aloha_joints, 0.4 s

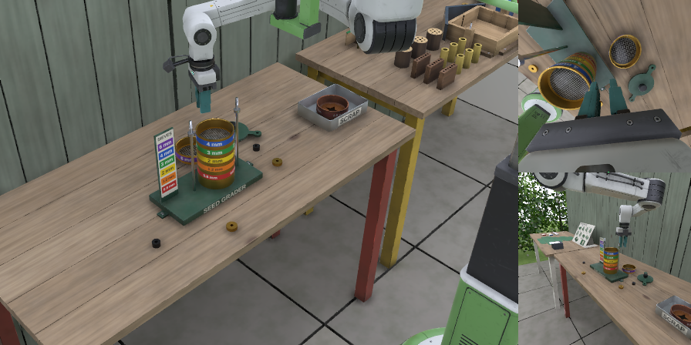R joints 32 82 -103 90 -98 78 -7, 795 129 217, 0 0 -100, 92 -39 0, 20. Torso joints 575. Base. Camera -408 1129 1201, 55 -56 -62, -71 -71 1
[0.558, 1.432, -1.790, 1.579, -1.713, 1.356, -0.122, 0.22, 0.575, 0.000, 0.000, 0.000]

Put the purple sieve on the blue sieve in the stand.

[0.501, 1.325, -1.819, 1.261, -1.734, 1.262, -0.267, 0.22, 0.575, 0.000, 0.000, 0.000]
